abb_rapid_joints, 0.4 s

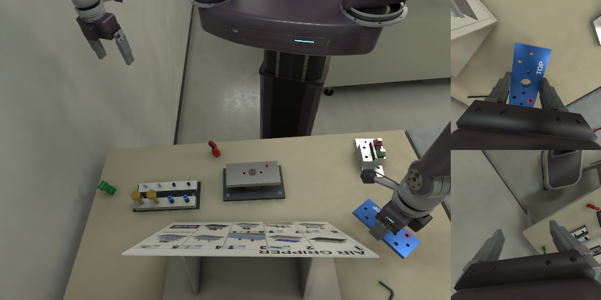R joints 60 21 25 116 0 19 -60, 219 -459 277, 0 0 -100, 0 100 0, 94. L joints 28 60 30 87 -2 3 31, 372 358 67, 2 1 -100, -85 53 -1, 58. Torso joints 938. Base. Camera 699 155 719, -50 -31 -81, -39 91 -10
T_ROB_R: MoveAbsJ [59.7,20.6,25.1,115.6,-0.2,18.8,-59.5], vmax, fine, tool0;
T_ROB_R: g_MoveTo 94.0;
T_ROB_L: MoveAbsJ [28.5,59.5,29.7,86.8,-1.7,2.9,31.3], vmax, fine, tool0;
T_ROB_L: g_MoveTo 57.8;
Set_torso [937.5];
Set_base [0.0,0.0,0.0];

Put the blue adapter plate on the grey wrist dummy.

T_ROB_R: MoveAbsJ [59.7,19.1,28.7,113.1,-0.1,19.1,-59.6], vmax, fine, tool0;
T_ROB_L: MoveAbsJ [15.4,53.9,30.1,104.9,0.6,-9.5,60.3], vmax, fine, tool0;
T_ROB_L: g_MoveTo 47.7;
Set_torso [940.8];
Set_base [-0.1,0.0,0.0];
